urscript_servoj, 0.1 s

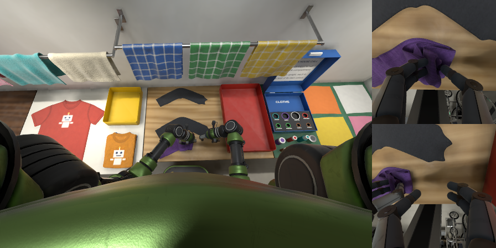R joints 5 -17 98 48 -87 80, 335 -140 102, 0 14 -99, 0 -99 -14, 52, tips 0 -35 146, 12 34 146, -12 34 146. L joints -32 -9 84 40 -60 104, 331 -8 54, 0 0 -100, -4 -100 0, 25, tips 0 22 145, 12 -20 147, -12 -20 147. Torso joints 816. Base. Head 0 69. Camera 88 0 1015, 36 0 -93, 0 -100 0
servoj([0.0799, -0.3054, 1.7070, 0.8359, -1.5136, 1.3925]) # right
rq_move(150) # right
set_thumb([0.000, -0.035, 0.146]) # right
set_index([0.012, 0.034, 0.146]) # right
set_middle([-0.012, 0.034, 0.146]) # right
servoj([-0.5591, -0.1573, 1.4692, 0.7011, -1.0441, 1.8128]) # left
rq_move(205) # left
set_thumb([0.000, 0.022, 0.145]) # left
set_index([0.012, -0.020, 0.147]) # left
set_middle([-0.012, -0.020, 0.147]) # left
set_torso([0.816])
set_base([0.000, 0.000, 0.0000])
set_head([0.0005, 1.1990])

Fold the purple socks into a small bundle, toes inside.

rq_move(149) # right
servoj([-0.5951, -0.1391, 1.4520, 0.6945, -1.0227, 1.8448]) # left
rq_move(196) # left
set_thumb([0.000, 0.023, 0.145]) # left
set_index([0.012, -0.022, 0.146]) # left
set_middle([-0.012, -0.022, 0.146]) # left
set_head([0.0025, 1.1971])
